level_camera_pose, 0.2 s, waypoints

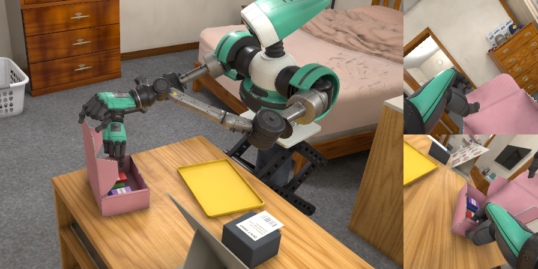R -217 856 1296, 4 96 -28, 20 -28 -94, 0, tips 14 36 124, 17 55 124, 6 48 63, -10 43 56, -22 42 51. L -273 628 1143, -57 78 -25, 71 62 33, 26, tips 15 -18 124, 15 -75 126, 6 -43 74, -10 -40 66, -22 -39 60. Base. Camera 1717, 3 49 87, 100 -7 0
R446714574504596472520472406000t500500500i500500500m500500500r500500500l500500500 L432657536443578475571562533026t500500500i500500500m500500500r500500500l500500500 B500500500

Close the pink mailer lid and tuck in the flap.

R446721574506597475520474405000t503515494i501487495m500498501l501499501 L430660535451584478576554536021t500497500i500504499m500499500
